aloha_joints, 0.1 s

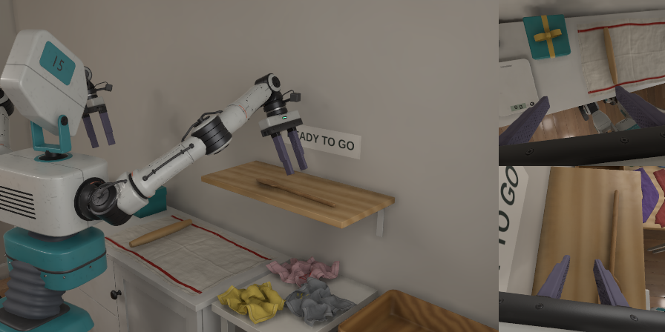R joints 137 41 -131 53 -86 109 103, 494 -543 391, -7 -42 -91, -95 29 -6, 46. L joints 142 42 -127 76 -42 93 12, 484 260 369, 2 -27 -96, -26 -93 26, 128. Torso joints 301. Base. Camera -827 -1206 839, 81 51 -29, 53 -85 -1
[2.479, 0.737, -2.209, 1.327, -0.734, 1.630, 0.210, 1.00, 2.394, 0.722, -2.282, 0.926, -1.498, 1.910, 1.801, 0.36, 0.301, 0.000, 0.000, 0.000]

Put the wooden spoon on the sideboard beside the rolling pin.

[2.482, 0.737, -2.208, 1.325, -0.733, 1.633, 0.210, 1.00, 2.451, 0.749, -2.323, 1.005, -1.474, 1.911, 1.834, 0.31, 0.300, 0.000, 0.000, 0.000]
